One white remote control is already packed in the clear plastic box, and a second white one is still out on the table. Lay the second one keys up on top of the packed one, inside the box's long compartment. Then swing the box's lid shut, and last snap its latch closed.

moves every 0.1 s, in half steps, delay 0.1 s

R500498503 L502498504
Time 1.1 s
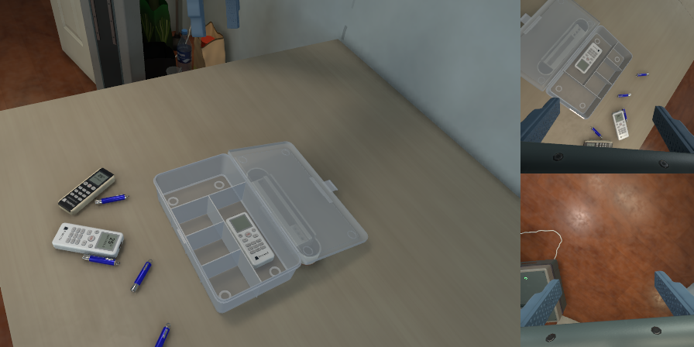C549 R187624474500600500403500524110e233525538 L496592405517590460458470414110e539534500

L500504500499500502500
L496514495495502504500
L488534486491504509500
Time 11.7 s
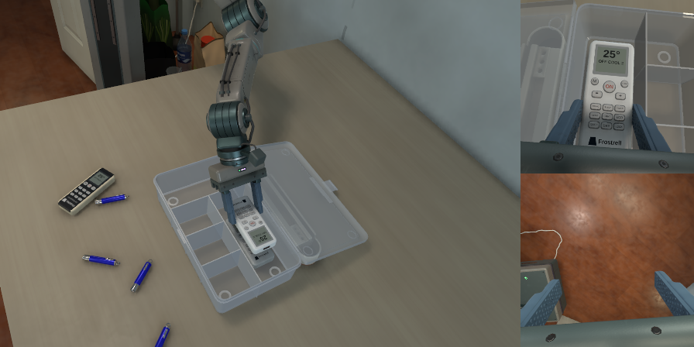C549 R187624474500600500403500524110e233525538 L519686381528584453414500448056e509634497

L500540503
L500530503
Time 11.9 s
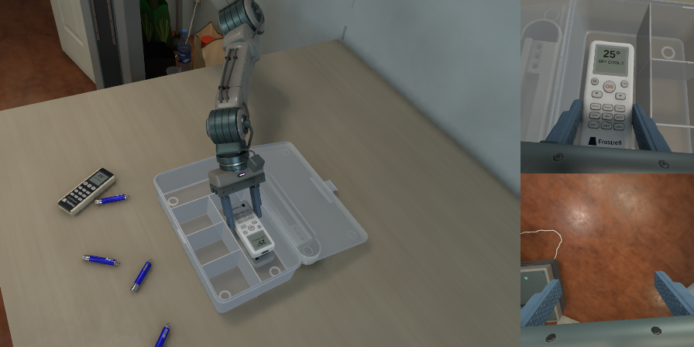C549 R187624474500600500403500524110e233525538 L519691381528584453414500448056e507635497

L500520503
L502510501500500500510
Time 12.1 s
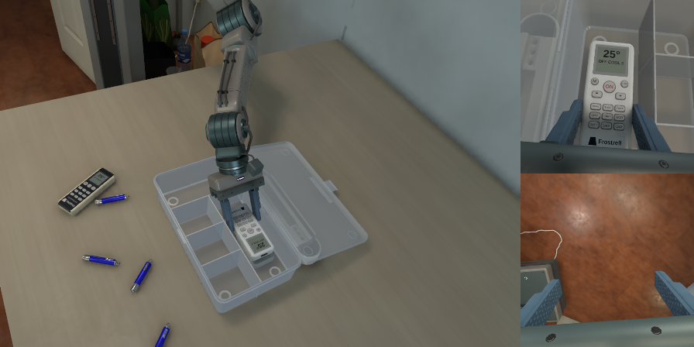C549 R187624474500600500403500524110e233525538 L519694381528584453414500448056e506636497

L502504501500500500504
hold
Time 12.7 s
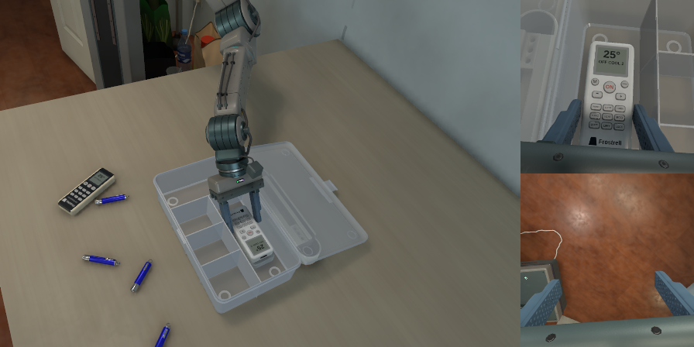C549 R187624474500600500403500524110e233525538 L519695381528584453414500448060e505637497

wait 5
R500492503 L502494501
R500482503e501484496 L502484501e497486498
R502464501e501466496 L502466501e497468498
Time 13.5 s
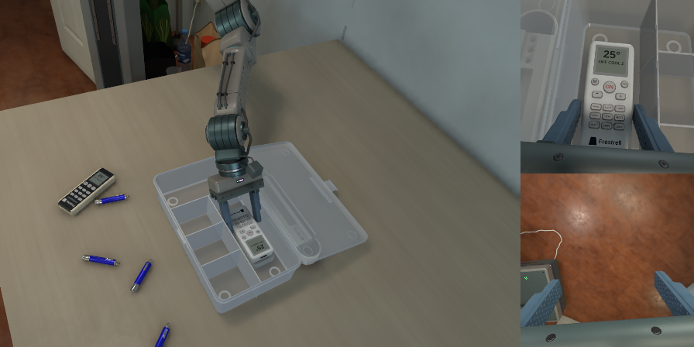C549 R187624474500600500403500524110e233525538 L519695381528584453414500448060e505637497

R503444502e501450496 L502446504e498452499
R503430502e503440500 L502432504e503442500
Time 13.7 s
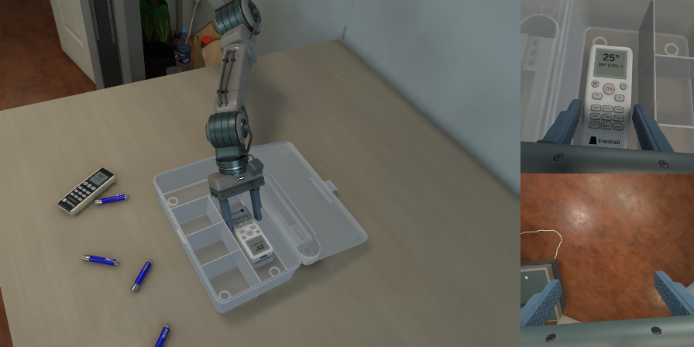C549 R187621474500600500403500524110e233523539 L519692381528584453414500448060e505635497

R502432504e501440498 L502432504e501442498
R502434504e502442497 L502436501e500442497
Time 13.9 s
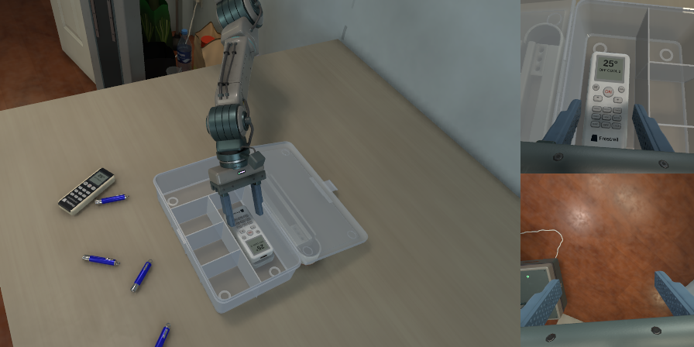C549 R187616474500600500403500524110e234519539 L519687381528584453414500448060e506631497

R500440503e501444496 L502442501e497446498
R502442501e502444494 L500442500e497446498
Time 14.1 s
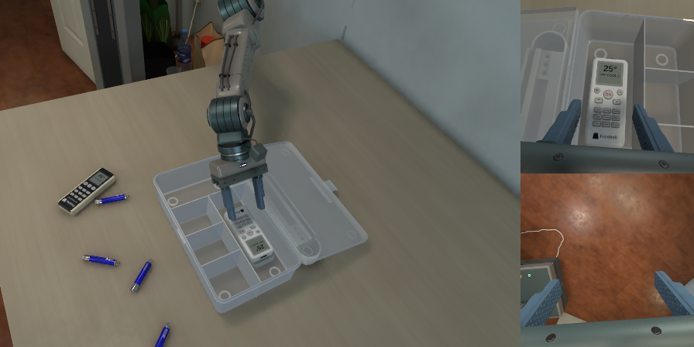C549 R187612474500600500403500524110e234514539 L519683381528584453414500448060e506626497

R502444501e502444494 L500444500e497446498
R502452501e500446490 L500452503e492448497
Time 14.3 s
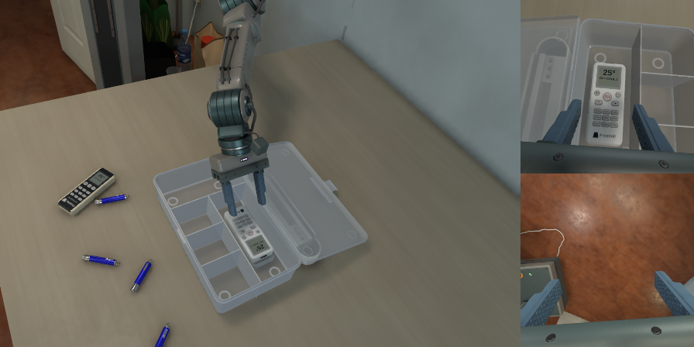C549 R187607474500600500403500524110e234510539 L519678381528584453414500448060e506622497

R502466504e501460488 L500468503e490462498
hold
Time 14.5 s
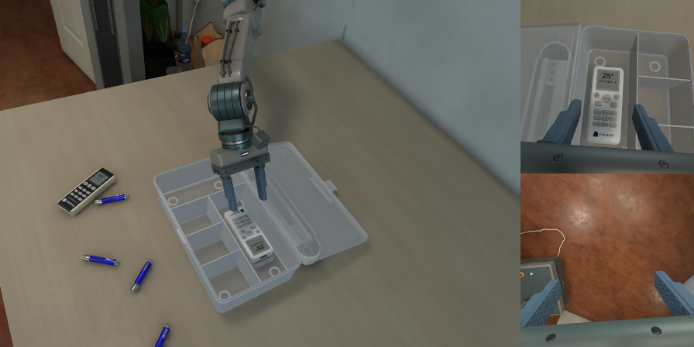C549 R187603474500600500403500524110e234505539 L519674381528584453414500448060e506617497

hold
hold
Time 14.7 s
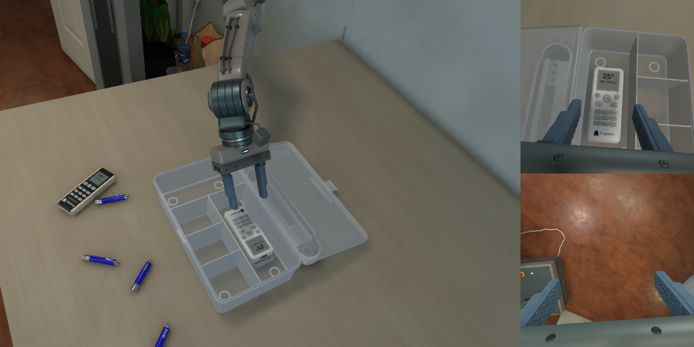C549 R187602474500600500403500524110e233503539 L519673381528584453414500448060e505615497

R502496501
hold
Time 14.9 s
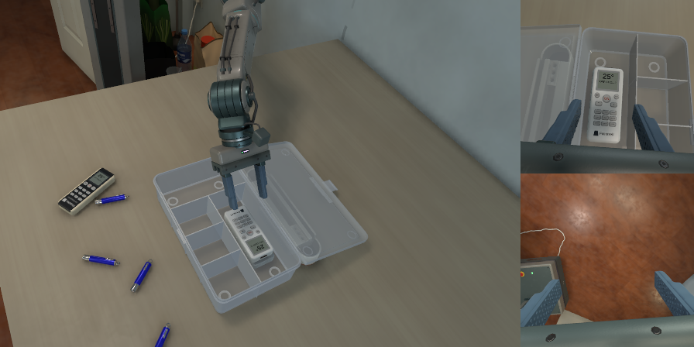C549 R187602474500600500403500524110e233503538 L519673381528584453414500448060e505615497

hold
L504498512497498500500
L506500523494494501500
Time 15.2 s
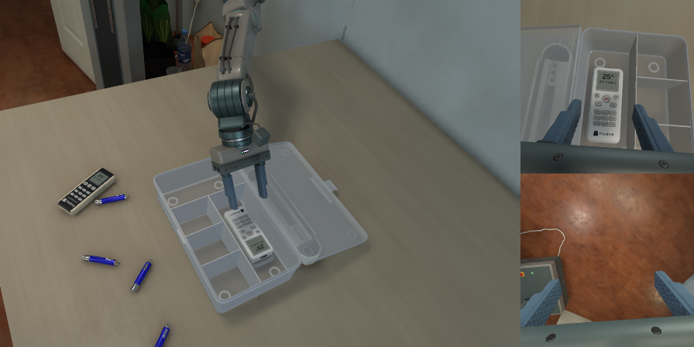C549 R187602474500600500403500524110e233503538 L519673381528584453414500448060e505615497

L509504546489486505500
L515508566485480507500
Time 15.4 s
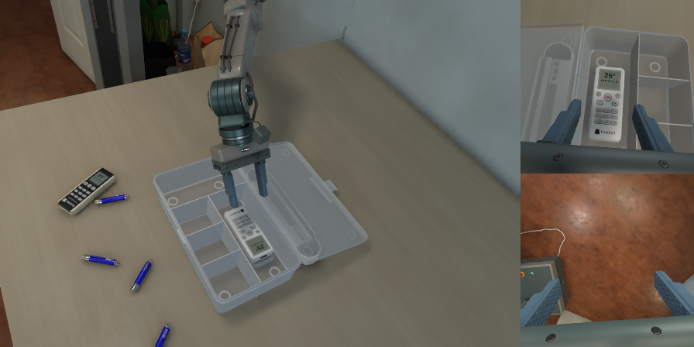C549 R187602474500600500403500524110e233503538 L519673382528584453415499448060e506614498

L518512589480472511500
L521514605478468514503
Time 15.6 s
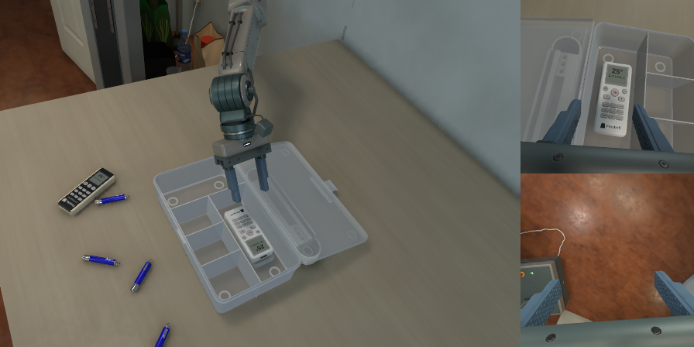C549 R187602474500600500403500524110e233503538 L521674388530582451419495442060e509614503

L523516614474466516500
L525516618473466518500
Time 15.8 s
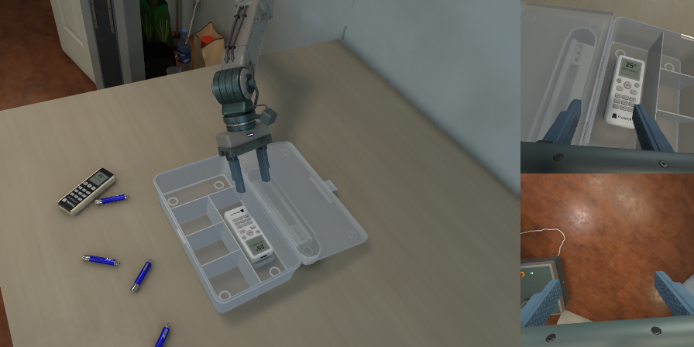C549 R187602474500600500403500524110e233503539 L522675396531580449424488436060e513612510

L522516618472466519500
L522516618472466519500
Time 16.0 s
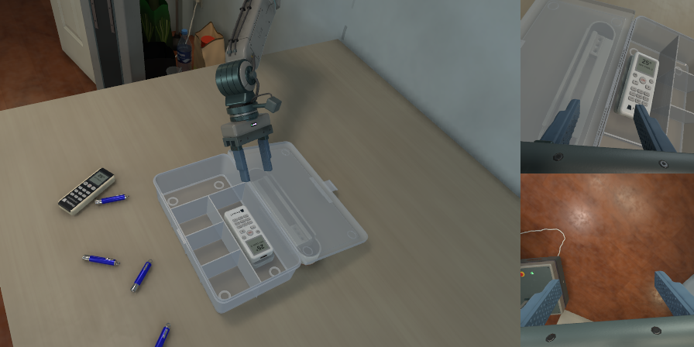C549 R187602474500600500403500524110e233503538 L524676403533578446430482431063e519608519

L522516618472466519500
L524516619472466519500
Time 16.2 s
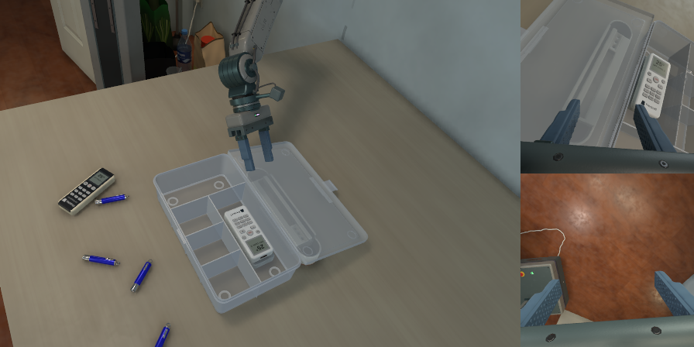C549 R187602474500600500403500524110e233503538 L526678415534575443439471426063e523604526

L524518619471468521500
L522520618471468521500
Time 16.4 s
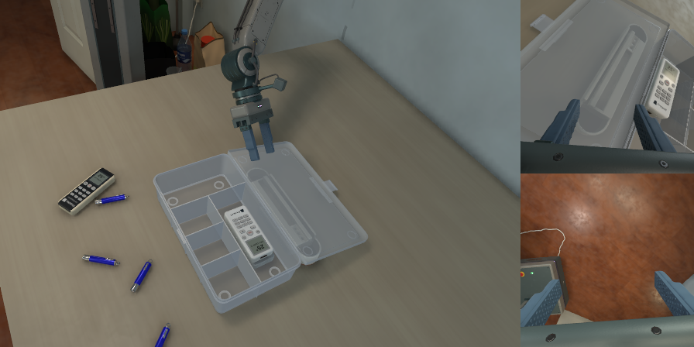C549 R187602474500600500403500524110e233502538 L528679422536573441446465424063e527599533

L522528615470468523500
L520536607470470523500
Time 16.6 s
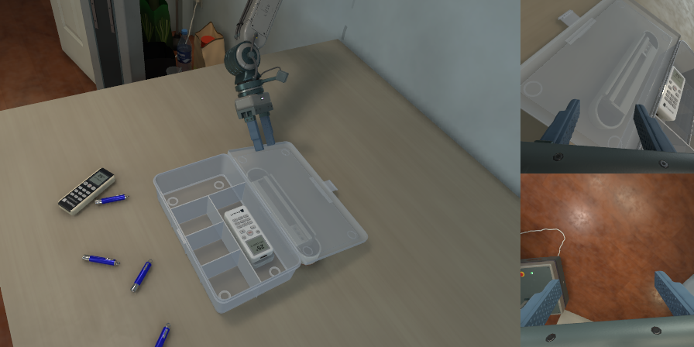C549 R187602474500600500403500524110e233502538 L530681433537569438457454423063e529595539

L518546593471472521500
L516550578475476519500
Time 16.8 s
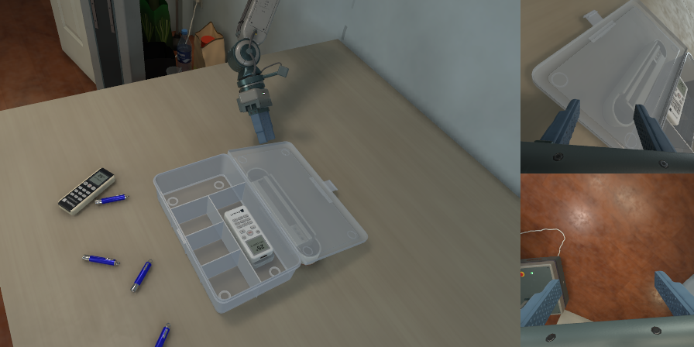C549 R187602474500600500403500524110e233502538 L531684441538566435466445424063e530593545

L511544557481480513500
L508534540486486510500
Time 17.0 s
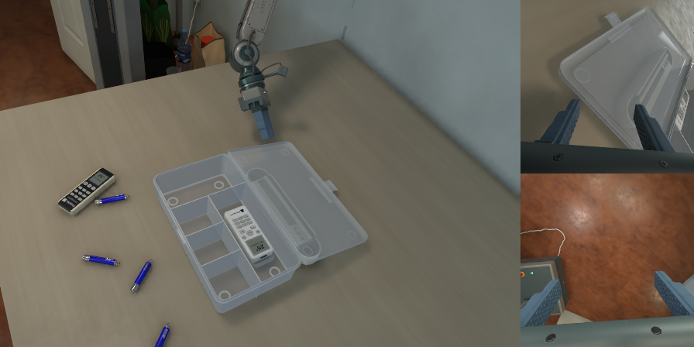C549 R187602474500600500403500524110e234502538 L532687446539564434472439425063e528594550

L503522524
hold
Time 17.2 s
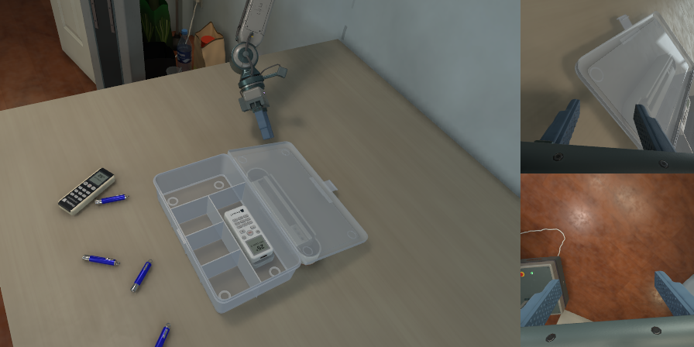C549 R187602474500600500403500524110e234502538 L533691450540562432478435427063e525596553

hold
hold
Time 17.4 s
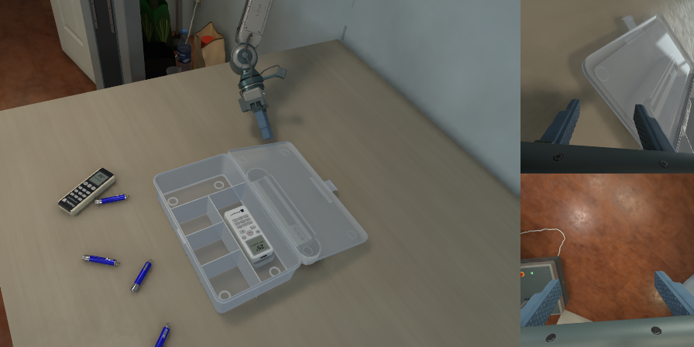C549 R187602474500600500403500524110e234502538 L533692451541561432479434428063e524597554

hold
L505500496
L510504490
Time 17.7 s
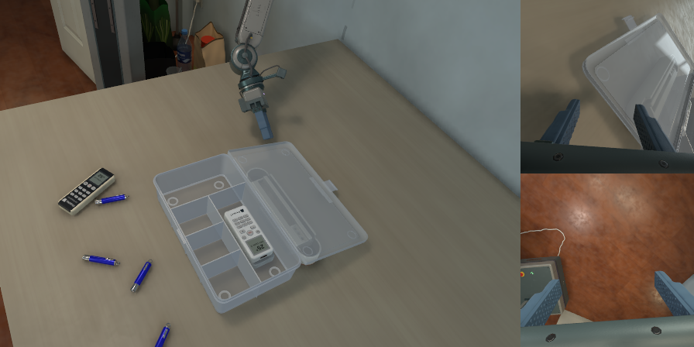C549 R187602474500600500403500524110e234502538 L533692451541561432479434428063e524598554

L515508479
L517514468499500502500
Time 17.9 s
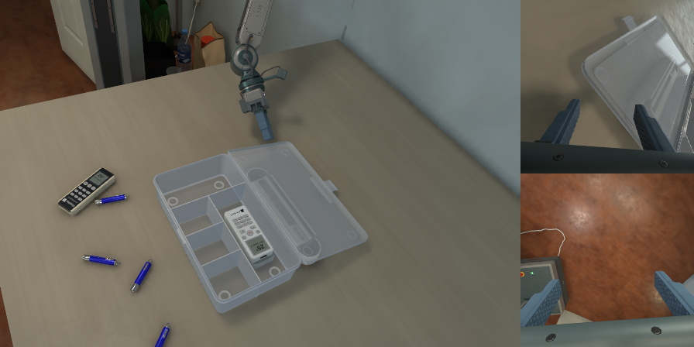C549 R187602474500600500403500524110e234502538 L534692451541561432479434428063e524598554

L521516463
L520518461
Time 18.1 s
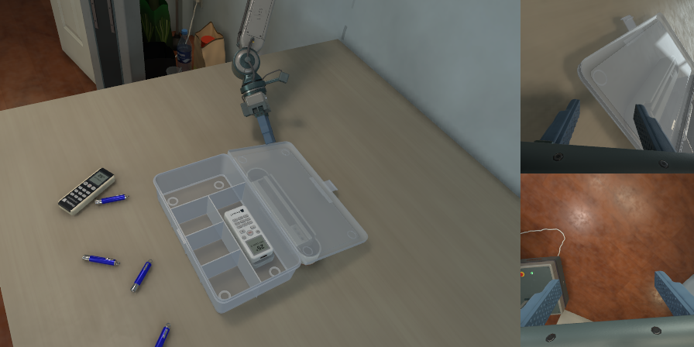C549 R187602474500600500403500524110e234502538 L535693448540561432479434428063e523599552

L517514468
L514510476500498500503
